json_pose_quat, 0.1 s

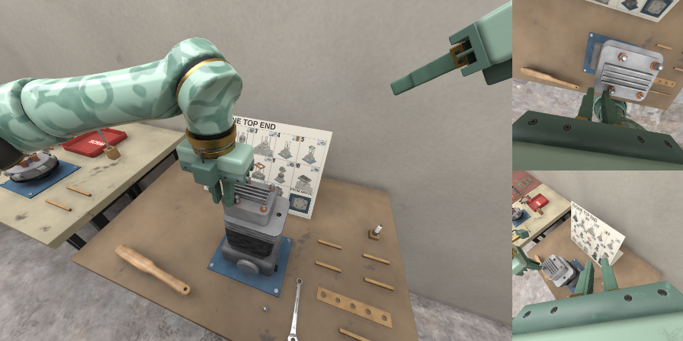R 493 -231 472, 59 40 -70, 57 -82 2, 15. L 422 64 284, 1 0 -100, -33 -94 0, 15. Base. Head 0 41. Camera 181 1 567, 75 0 -66, 0 -100 0
{"right": {"position": [0.493, -0.231, 0.472], "rotation": [0.110, -0.878, -0.279, -0.373], "gripper": 0.015}, "left": {"position": [0.422, 0.064, 0.284], "rotation": [0.001, -0.986, 0.168, -0.003], "gripper": 0.015}, "base": [0.000, 0.000, 0.000], "head": [0.001, 0.722]}

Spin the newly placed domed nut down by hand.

{"right": {"position": [0.493, -0.232, 0.471]}, "left": {"position": [0.431, 0.058, 0.285], "rotation": [0.001, -0.986, 0.169, -0.002]}, "base": [0.000, 0.000, 0.001]}
